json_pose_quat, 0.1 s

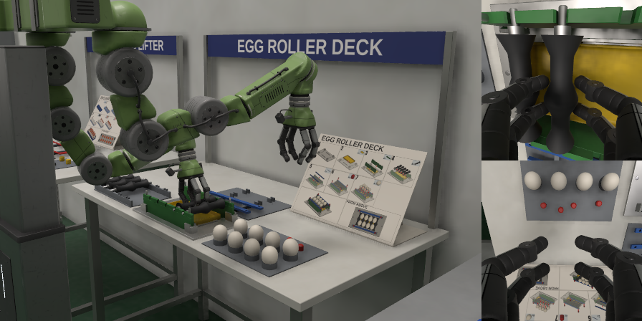R 556 -339 1111, 0 0 -100, 0 100 0, 30, tips 18 -23 146, 18 23 147, -18 23 147, -18 -23 147. L 449 6 909, -2 -29 -96, 4 96 -29, 28, tips 19 22 146, 18 -23 146, -18 -22 146, -18 21 146. Base. Camera -534 -1260 1434, 67 71 -23, 73 -68 0
{"right": {"position": [0.556, -0.339, 1.111], "rotation": [0.001, 0.000, -1.000, -0.001], "gripper": 0.030, "thumb": [0.018, -0.023, 0.146], "index": [0.018, 0.023, 0.147], "middle": [-0.018, 0.023, 0.147], "ring": [-0.018, -0.023, 0.147]}, "left": {"position": [0.449, 0.006, 0.909], "rotation": [0.006, -0.019, -0.989, 0.147], "gripper": 0.028, "thumb": [0.019, 0.022, 0.146], "index": [0.018, -0.023, 0.146], "middle": [-0.018, -0.022, 0.146], "ring": [-0.018, 0.021, 0.146]}, "base": [0.000, 0.000, 0.000]}

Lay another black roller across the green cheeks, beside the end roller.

{"right": {"position": [0.555, -0.339, 1.111], "rotation": [0.001, 0.000, -1.000, 0.000], "gripper": 0.031, "index": [0.018, 0.024, 0.147], "middle": [-0.018, 0.024, 0.147], "ring": [-0.018, -0.024, 0.147]}, "left": {"position": [0.449, 0.006, 0.910], "gripper": 0.032, "thumb": [0.019, 0.024, 0.146], "index": [0.018, -0.024, 0.146], "middle": [-0.018, -0.024, 0.146], "ring": [-0.018, 0.024, 0.146]}}
